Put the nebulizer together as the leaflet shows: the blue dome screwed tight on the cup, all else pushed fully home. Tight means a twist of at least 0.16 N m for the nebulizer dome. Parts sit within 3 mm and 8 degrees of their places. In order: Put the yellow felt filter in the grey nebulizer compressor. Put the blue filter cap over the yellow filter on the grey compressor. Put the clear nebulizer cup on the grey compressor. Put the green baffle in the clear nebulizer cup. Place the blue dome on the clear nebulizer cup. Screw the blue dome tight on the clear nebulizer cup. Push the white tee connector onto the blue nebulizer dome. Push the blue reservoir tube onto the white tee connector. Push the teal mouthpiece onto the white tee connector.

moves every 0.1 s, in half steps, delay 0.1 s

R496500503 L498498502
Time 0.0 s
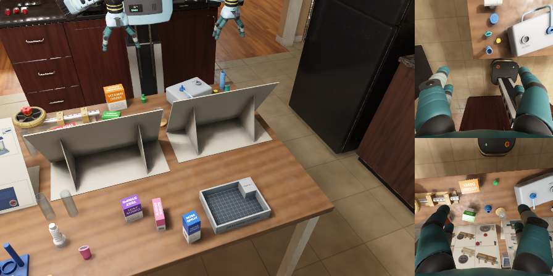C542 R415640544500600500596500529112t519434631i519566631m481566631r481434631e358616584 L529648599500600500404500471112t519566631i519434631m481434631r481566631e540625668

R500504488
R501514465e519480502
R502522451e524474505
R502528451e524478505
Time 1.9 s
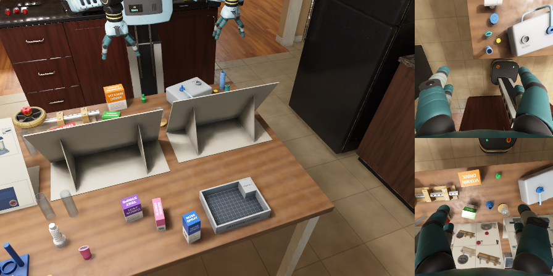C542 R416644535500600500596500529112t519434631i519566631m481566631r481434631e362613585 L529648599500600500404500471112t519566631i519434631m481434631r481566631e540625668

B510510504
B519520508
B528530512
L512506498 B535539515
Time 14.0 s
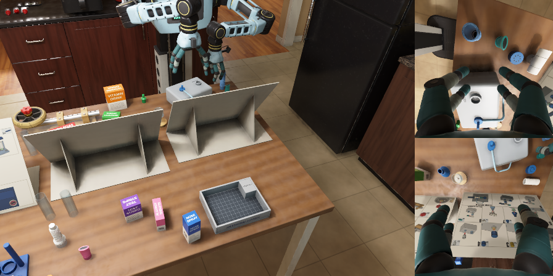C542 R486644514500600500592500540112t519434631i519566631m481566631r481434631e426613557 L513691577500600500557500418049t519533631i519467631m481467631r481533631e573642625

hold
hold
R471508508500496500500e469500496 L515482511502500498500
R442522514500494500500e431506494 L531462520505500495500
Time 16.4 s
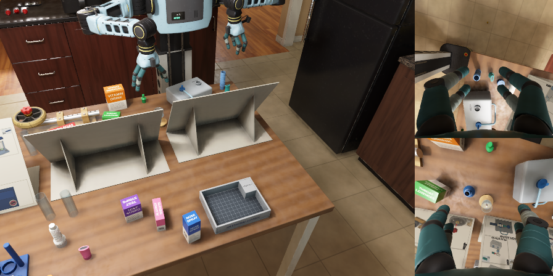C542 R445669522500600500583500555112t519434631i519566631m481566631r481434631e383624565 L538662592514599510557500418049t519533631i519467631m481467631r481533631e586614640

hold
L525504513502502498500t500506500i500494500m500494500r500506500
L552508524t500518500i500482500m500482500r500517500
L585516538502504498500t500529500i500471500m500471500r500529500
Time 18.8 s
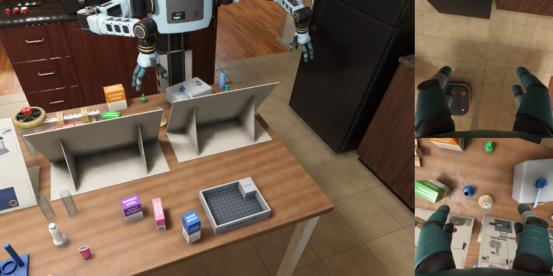C542 R446669522500600500583500555112t519434631i519566631m481566631r481434631e383624565 L635687633524596512545500411110t519563631i519437631m481438631r481563631e590625695

L516514507
hold
hold
hold
hold
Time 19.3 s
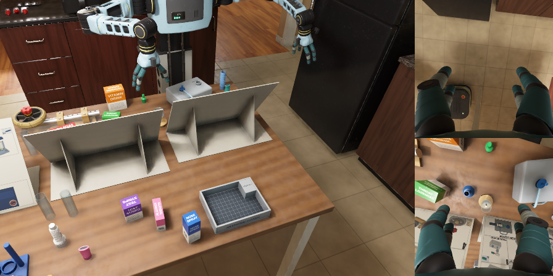C542 R446669522500600500583500555112t519434631i519566631m481566631r481434631e383624565 L637689634525596512544500410110t519563631i519437631m481438631r481563631e590625695

hold
hold
L496498501
hold
L496498501
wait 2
R469500508500502500500t500512500i500488500m500488500r500512500 L502512518497500505500t500488500i500512500m500512500r500488500
R436500517500504500500 L507528535494500511500
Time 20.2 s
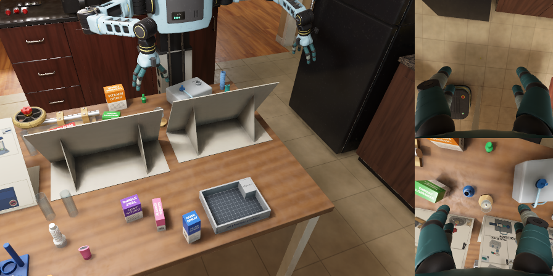C542 R446669522500600500583500555112t519434631i519565631m481565631r481435631e382624565 L637689634525596512544500410109t519563631i519437631m481438631r481562631e590625695

R398500529500506500500t500511500i500489500m500489500r500511500 L511548555489500518500t500489500i500511500m500512500r500489500
R373498538500508500500t500510499i500490499m500490499r500510499 L514560567486500523500t500489500i500510500m500511500r500490500
R359500541500508500500t500511500i500490500m500490500r500510500 L514570571485500528500t500489500i500511500m500512500r500489500
R355500540500510500500t500511500i500489500m500489500r500511500 L516576568485500528500t500489500i500511500m500511500r500489500
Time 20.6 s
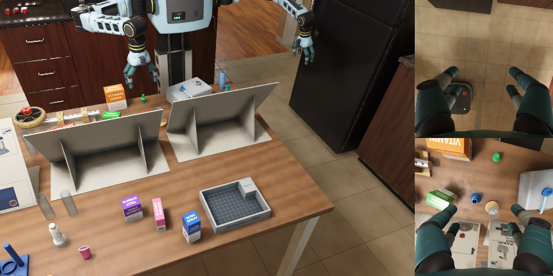C542 R430669527500600500585500552084t519450631i519551631m481551631r481449631e369624576 L639697642514599507544500410079t519546631i519451632m481453631r481548632e588625699

R355502540500508500500t500512500i500489500m500489500r500511500 L515568552486498523500t500489500i500510500m500511500r500489500
R353502540502508502500t500511500i500489500m500489500r500511500 L509556535489498517500t500495500i500510500m500504500r500490500
R353502542502508502500t500505500i500490500m500490500r500510500 L504534518t500495500i500504500m500505500r500496500
R352504543502510502500t500504500i500496500m500496500r500504500 L500516510497500505500i500504500m500504500r500496500
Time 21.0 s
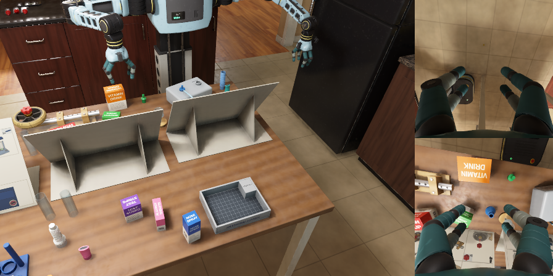C542 R408669533501600499587500548058t519464631i519538631m481538631r481462631e356623593 L641708649501600500544500410056t519536631i519463632m481463631r481536632e589625699

R352504543500510502500t500501500 Lt500497499i500504499m500505499r500496499
R352504543500510502500t500506499i500493499m500493499r500507499e467496601 L498500502t500493498i500511498m500511498r500489498
R353504542500510502500t500501500i500499500m500499500r500501500e476500595 Lt500500499i500502500m500501500r500499500
R353504540500508502500t500505499i500493499m500493499r500507499 Lt500502500i500499500
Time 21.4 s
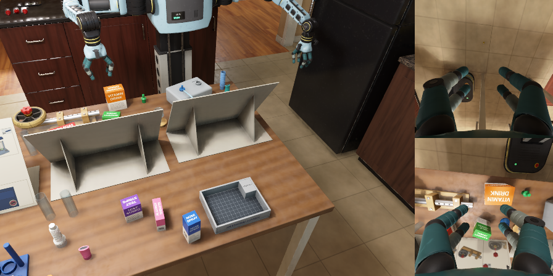C542 R384670539500600499590500544049t519468631i519533631m481533631r481467631e350622610 L641710650500600499544499410044t519530630i519470631m481470630r481529631e589625698

R353506540500508502500t500498500i500501500m500501500r500499500 Lt500503501
R353506542500508502500
R353506542500510502500 Lr500501500
R353508542500510502500e499498547
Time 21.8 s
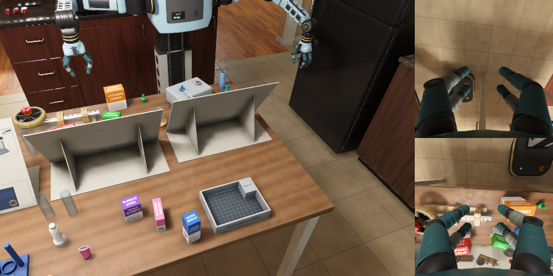C542 R361671546500600499592500539049t519467631i519532631m481532631r481468631e349621623 L641710650500600499544499410049t519533631i519467631m481467631r481532631e589625698

R353508542500510502500e500504539
R353510542500508502500
R353512542500508502500 L500498500
R353516542500508502500
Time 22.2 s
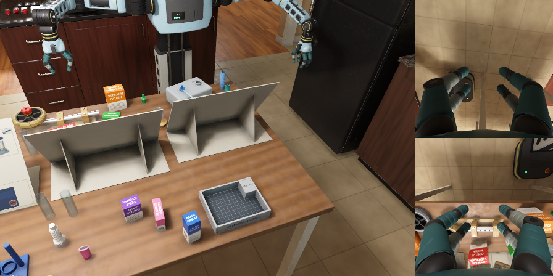C542 R338672552501600500594499535050t519467631i519533631m481533631r481467631e349621628 L641710650500600499544499410049t519533631i519467631m481467631r481533631e589625698

R355518540500510502500
R361522539500510502500e498508480
R386528531500508502500
R417530523
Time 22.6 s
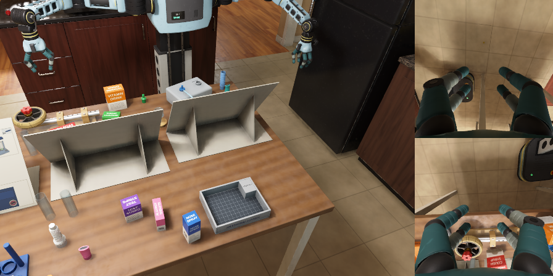C542 R315675559502600500595499530050t519467631i519533631m481533631r481467631e349622626 L641710650500600499544499410049t519533631i519467631m481467631r481533631e589625698

R452522514501504504500
R477512507
hold
hold
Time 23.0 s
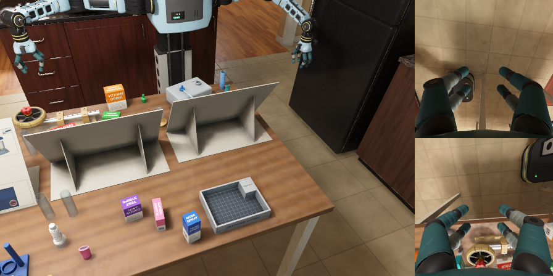C542 R307679561501600500596499528050t519467631i519533631m481533631r481467631e349622624 L641710650500600499544499410049t519533631i519467631m481467631r481533631e589625698

hold
hold
hold
R500500498
L500502502
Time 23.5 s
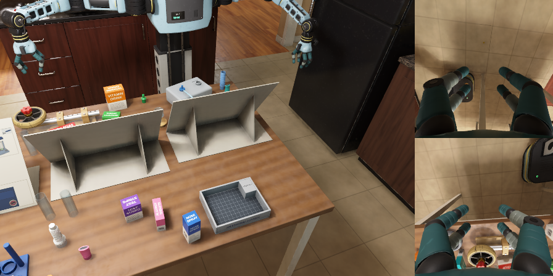C542 R306679561500600500596500528050t519467631i519533631m481533631r481467631e349622624 L641710650500600499544499410049t519533631i519467631m481467631r481533631e589625698

R500500498
hold
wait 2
R500504500 L500502500
R500510500e500510500 L500508500e500512500
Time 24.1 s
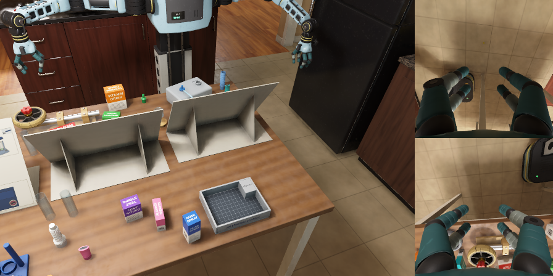C542 R306679561500600500596500528050t519467631i519533631m481533631r481467631e349622624 L641710650500600499544499410049t519533631i519467631m481467631r481533631e589625698

R500518500e500520500 L500518500e500520500
R500526502e500530502 L500526502e500530500
R500532502e500536502 L500534502e500536500
R500542502e500544502 L500542502e500544500
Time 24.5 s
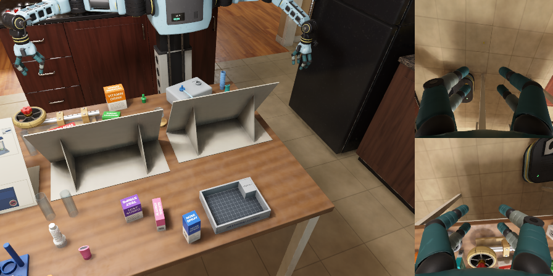C542 R306682561500600500596500528050t519467631i519533631m481533631r481467631e349626624 L641713650500600500544500410049t519533631i519467631m481467631r481533631e589629698

R500550502e500550500 L500550500e500552500
R500558500e500556500 L500558500e500556498
R498566500e500558500 L500566500e501558496
R498564500e500556500 L500564502e501556496
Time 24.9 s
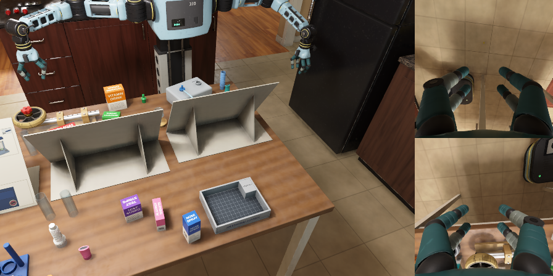C542 R306690561500600500596500528050t519467631i519533631m481533631r481467631e349635624 L641721650500600499544499410049t519533631i519467631m481467631r481533631e589638698

R500560502e500554500 L500560502e502554498
R500554502e500552502 L500554500e500552500
R500552502e500552502 L500554500e500552500
R500550502e500552500 L498550500e500552500
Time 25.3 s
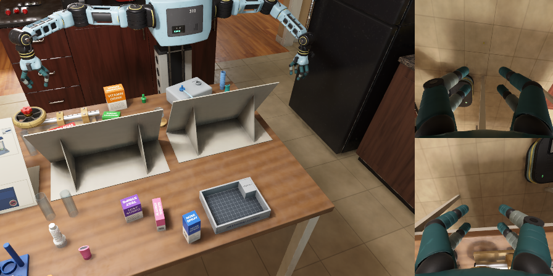C542 R306700561500600500596500528050t519467631i519533631m481533631r481467631e349643624 L641731650500600500544500410049t519533631i519467631m481467631r481533631e589646697

R500552500e500552500 L500552500e500552500
R500550500e500552500 L500550502e500552500
R500550500e500552500 L500550502e500552500
R500550502e500552500 L500550502e500552500
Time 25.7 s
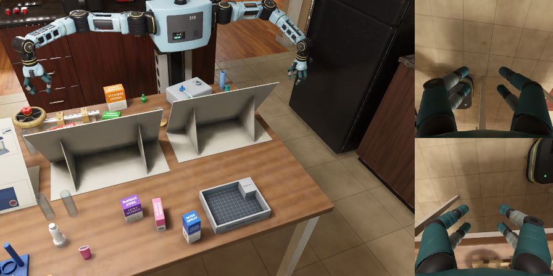C542 R306709561500600500596500528050t519467631i519533631m481533631r481467631e349652624 L641739650500600499544499410049t519533631i519467631m481467631r481533631e589655697

R500550502e500552502 L498550502e500552500
R500552502e500550502 L498552500e500552500
R500552500e500550500 L500552500e500552500
R498552500e500550500 L500552500e500552498
